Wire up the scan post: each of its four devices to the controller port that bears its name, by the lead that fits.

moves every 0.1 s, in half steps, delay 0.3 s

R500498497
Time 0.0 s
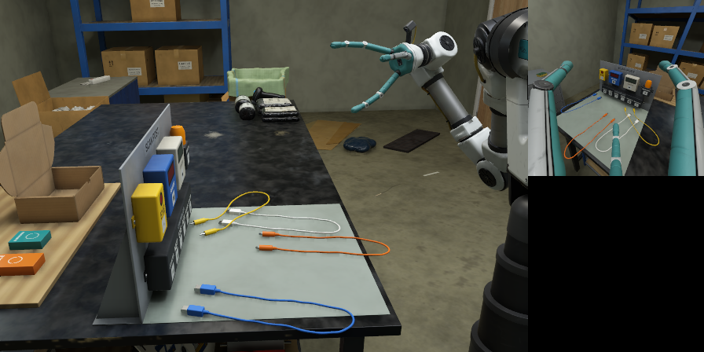C521 R556538526415510448456540580175t500404700i583548700m417548700e657604531

hold
R496496495
R492490493497498502500
R487486489495496504500e492498509
R482482486492492506500e489498513
R477476482489492506500e486496518
R471470477488490507500e481496521
R465466473485488506500e476494525
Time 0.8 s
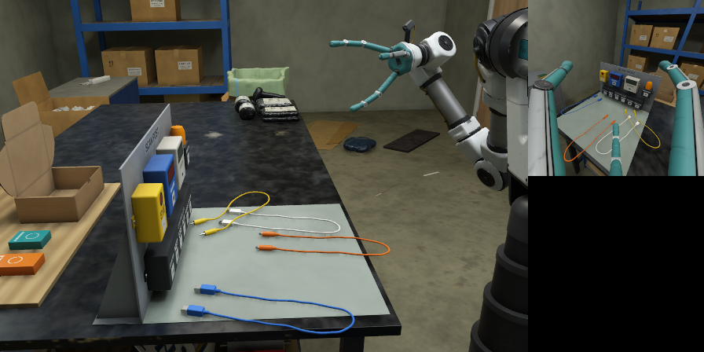C521 R554537525416508447454541579175t500404700i583548700m417548700e656604532

R460464470482486506500e475494526
R457462465479486505500e471494529
R453460460476484505500e468492531
R449458458474482505500e465490533
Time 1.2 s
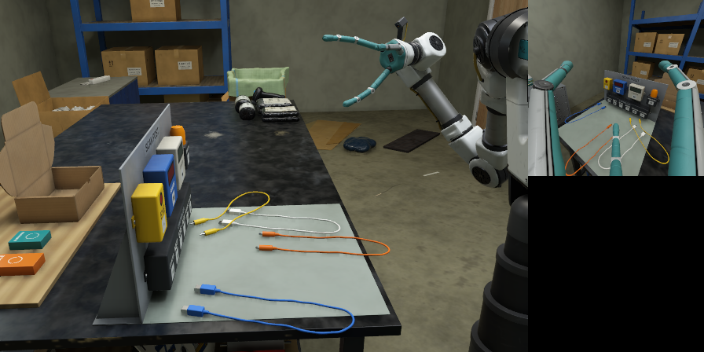C521 R550532521419502441448545573175t500404700i583548700m417548700e653603536

R445458456471482501500e462488536
R442462451472482499500e460486537
R439466448469482495500e458482538
R434472444468482491500e460480540
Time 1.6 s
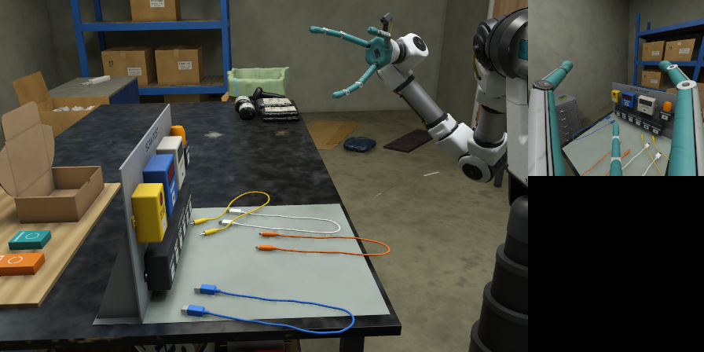C521 R542525515426491434440553560175t500404700i583548700m417548700e647602542

R430480442468484487500e460476540
R426490440467486482500e458472541
R422502438468486477500e461472541
R419518438470488473500e462468543
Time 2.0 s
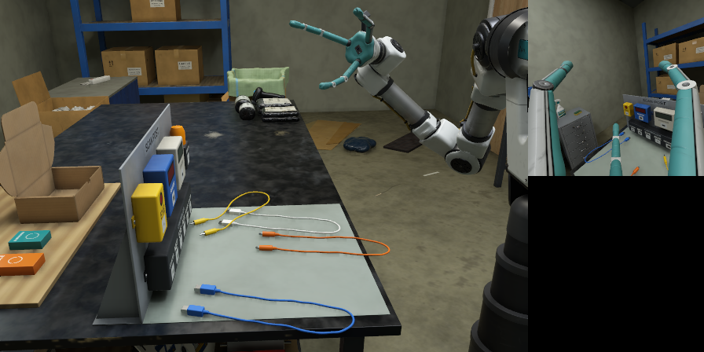C521 R531518506433479428435564542175t500404700i583548700m417548700e640598550

R418534439472492469500e463464544
R416554440473496463500e468462544
R416574443476500458500e469458543
R416594450480504455500e472454543
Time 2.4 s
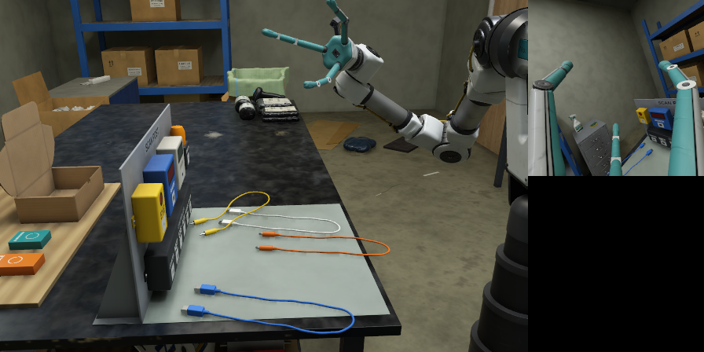C521 R517518495437473427442578522175t500404700i583548700m417548700e632593558

R422606458480510453500e474452542
R425588473470516453500e472458536
R433526490452518456500e463474520
R442464503437520462500e457492502
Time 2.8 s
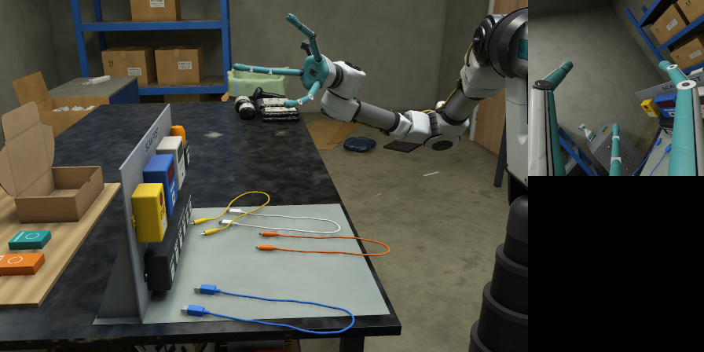C521 R501530486432478430462592507175t500404700i583548700m417548700e625585565

R453430507431518464500e453506487
R463434500433514460500e452516478
R471458484440506455500e451520474
R480488463448500449500e449518471
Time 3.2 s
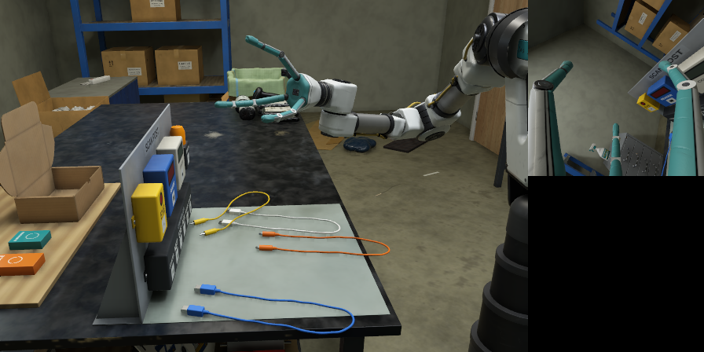C521 R488538485421480442487598484175t500404700i583548700m417548700e618581569

R488514439458494444500e446514470
R499540414472490439500e438506473
R506564396491488437500e426494477
R507584398511488440500e418480483
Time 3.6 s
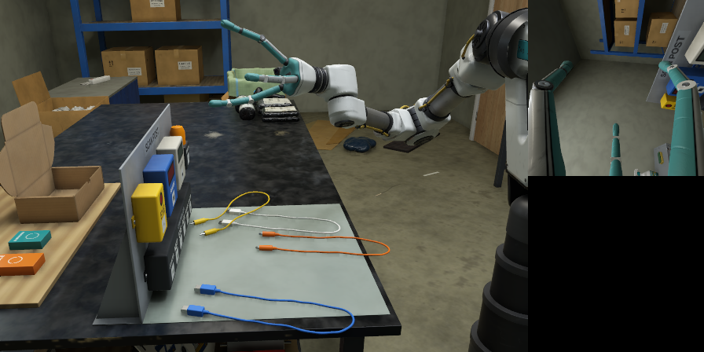C521 R481530484413482454510585448175t500404700i583548700m417548700e609583565

R505592412526492448500e416466490
R504590435537496456500
R507584452544498462500
R512580469547498466500
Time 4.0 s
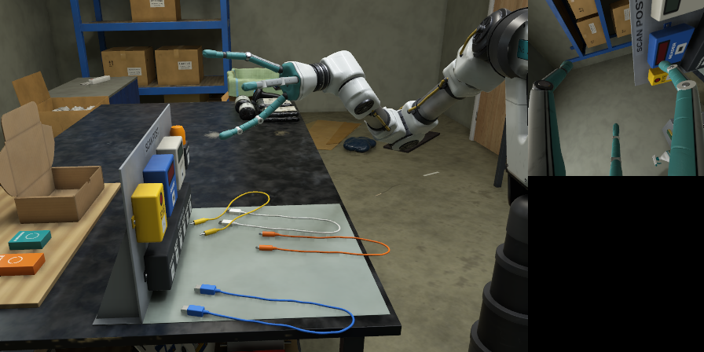C521 R481542468414509449542570442175t500404700i583548700m417548700e596584559

R516574481547500470500e433446497
R518566494547500473500e439446498
R521556505547500476500e443446497
R521548512546500478500e450448497
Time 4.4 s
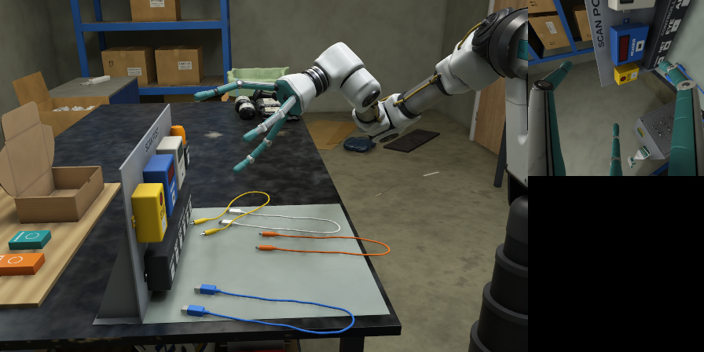C521 R482560458421541454560569459175t500404700i583548700m417548700e581577557

R521540519543502481500e455450496
R521532522541502485500e462454496
R519526526538502487500e468458497
R517520527533502488500e473462497
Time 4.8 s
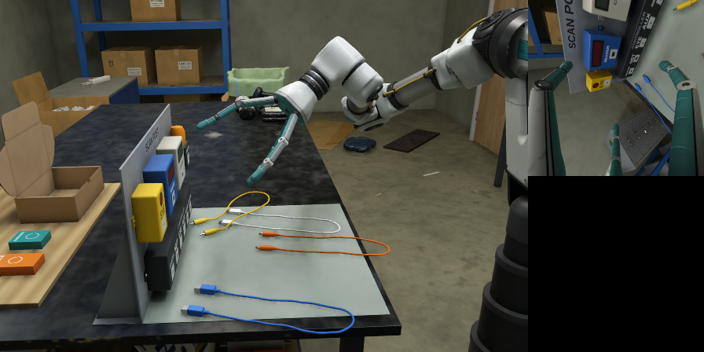C521 R486572460429563468570568478175t500404700i583548700m417548700e571568556

R515514527530502490500e477466499
R514510522526502491500e482470499
R511504519521502495500e486476501
R508502514516502495500e490482500
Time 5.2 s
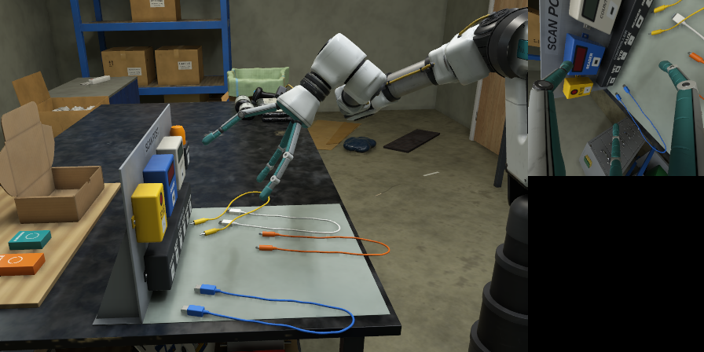C521 R489579466435574485576565493175t500404700i583548700m417548700e564560555

R506500508e496490501
Re500494503
R503498500502500499500
hold
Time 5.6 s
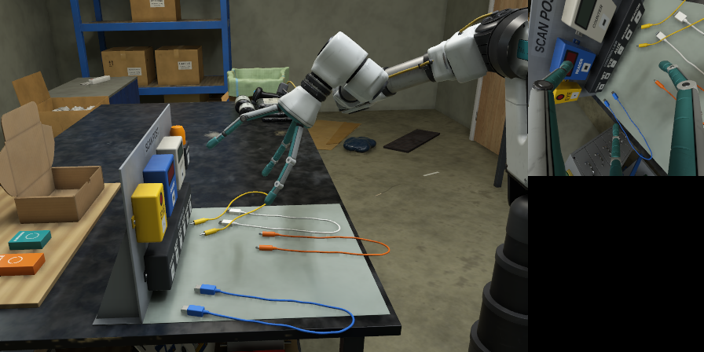C521 R491581470438578496578562501175t500404700i583548700m417548700e561556554

hold
hold
hold
hold
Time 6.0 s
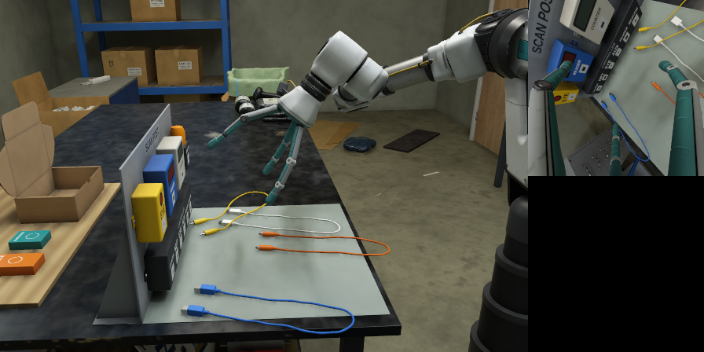C521 R491581471438579498579562502175t500404700i583548700m417548700e560555554

R505498496
R504496495
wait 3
Rt500506500i495497500m505497500
R503498498t500516503i485492504m515492504
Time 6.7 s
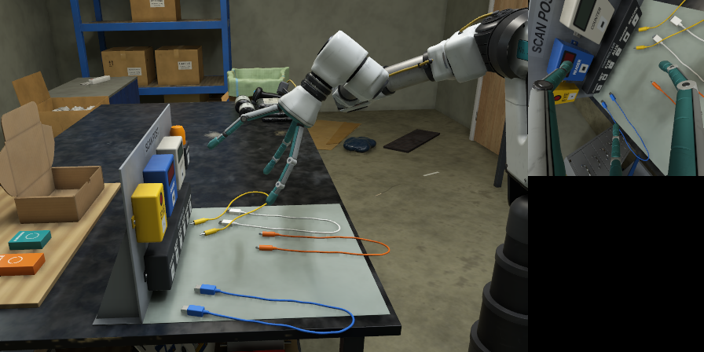C521 R492581471438579498579562502175t500404700i583548700m417548700e560555554

Rt500534507i470483507m530483507
Rt500534506i470483506m530483506
Rt500534503i470483503m530483503
Rt500534499i471483500m529483500
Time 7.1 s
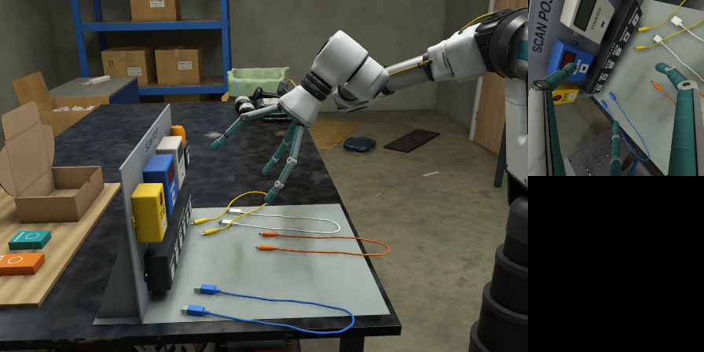C521 R492581471438579498579562502158t500415701i574543702m426543702e560555554

Rt500529498i471483498m529483498
Rt500522496i476486496m524486496
Rt500515495i483490495m517490495
Rt500509495i490494495m510494495
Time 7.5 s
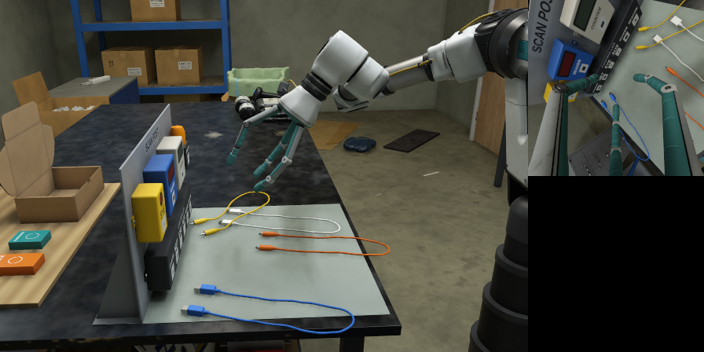C521 R492581471439579498579562502066t500462706i535520706m465520706e560555554

hold
Rt500501499
hold
R501500502
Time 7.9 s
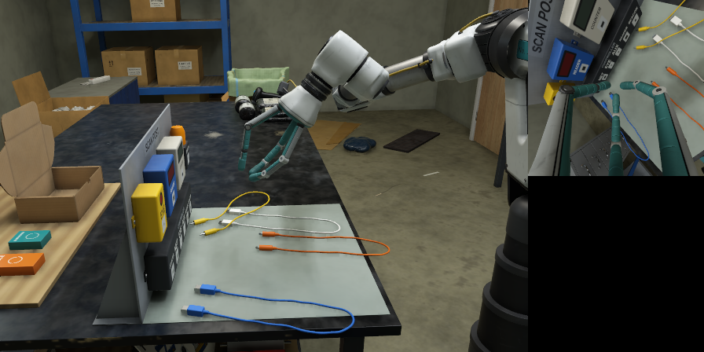C521 R492581471439579498579562502019t500482700i513507700m487507700e560555554

R494516519501498502500
R486536542501494502500
R481558569500486503500
R477572587499476506500
R474578596497466510500
R472578597497460510500
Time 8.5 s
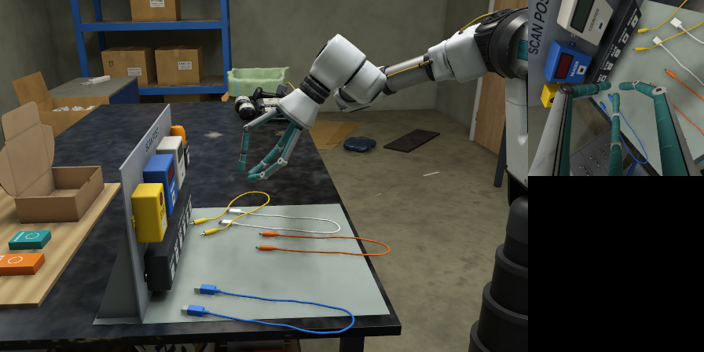C521 R491583474438579498579562503017t500482699i511507700m489507700e563556557

R471580596497458510500
R472580593496458511500
R470582587496462511500
R471584579497466510500
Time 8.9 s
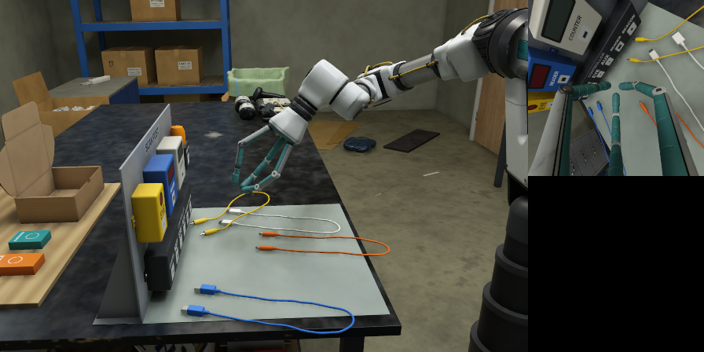C521 R486597489437576486575565516017t500482699i511507700m489507700e583554573

R472578553499476508500
R477564529499484506500
R486540508
hold
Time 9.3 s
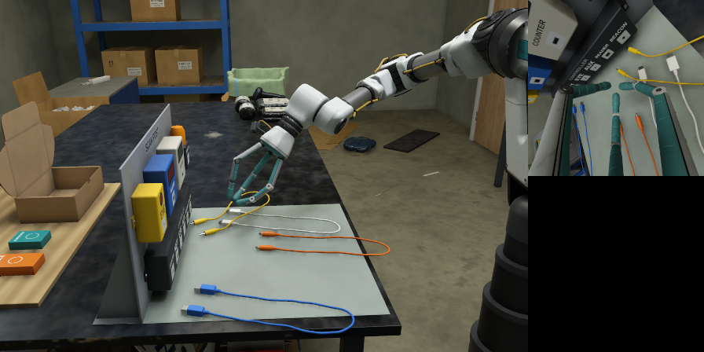C521 R480612504438573469565569532017t500482699i511507700m489507700e597550581

hold
hold
hold
R489508488
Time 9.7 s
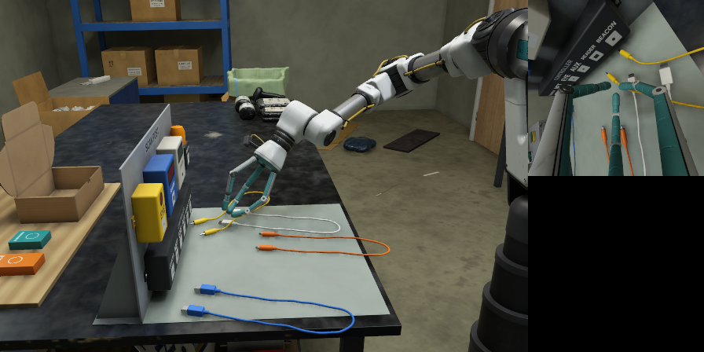C521 R477621508439571465561571536017t500482699i511507700m489507700e597551581

R476518481
R467530475
R464534474
R469532478
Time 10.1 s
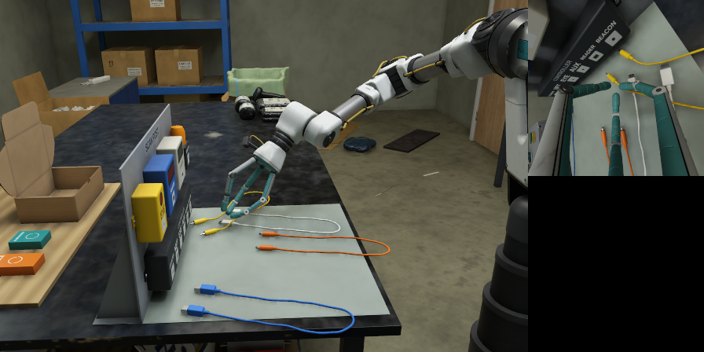C521 R476622507439571465561570536017t500482699i511507700m489507700e597551581

R477526482
R487520489
R495516494
hold
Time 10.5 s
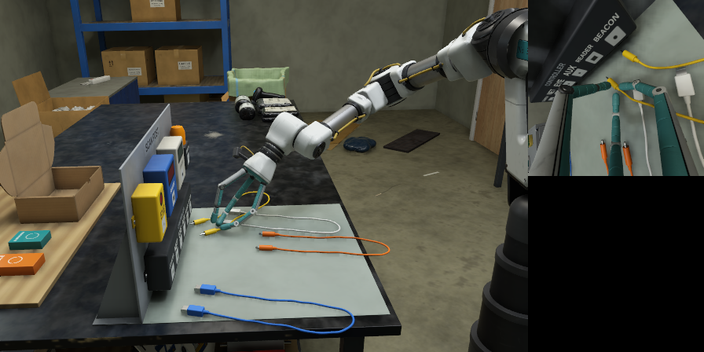C521 R470628503439571465561570536017t500482699i511507700m489507700e591556576

Ri499503500
Ri499505501m499504501
Ri498507501m499506502
Ri498509501m499507502
